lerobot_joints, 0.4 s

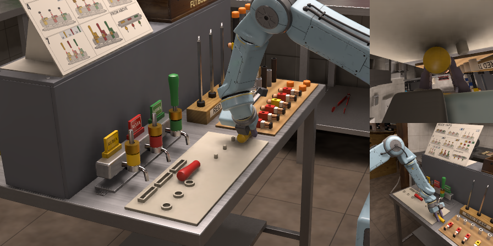R joints 0 59 -20 99 -56 31 -62, 570 -245 24, -2 -60 -80, 100 -3 0, 29. Torso joints 576. Base. Camera 8 1260 741, 42 -82 -39, -89 -44 -4
{"j1.pos": 0.4, "j2.pos": 59.1, "j3.pos": -20.1, "j4.pos": 98.6, "j5.pos": -56.5, "j6.pos": 30.5, "j7.pos": -61.6, "grip.pos": 40, "t1.pos": 576.0, "forward.pos": 0.0, "left.pos": 0.0, "turn_left.pos": 0.0}

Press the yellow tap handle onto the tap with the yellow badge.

{"j1.pos": 1.2, "j2.pos": 57.9, "j3.pos": -18.9, "j4.pos": 98.4, "j5.pos": -55.8, "j6.pos": 32.1, "j7.pos": -63.4, "grip.pos": 20, "t1.pos": 576.1, "forward.pos": 0.0, "left.pos": 0.0, "turn_left.pos": 0.0}
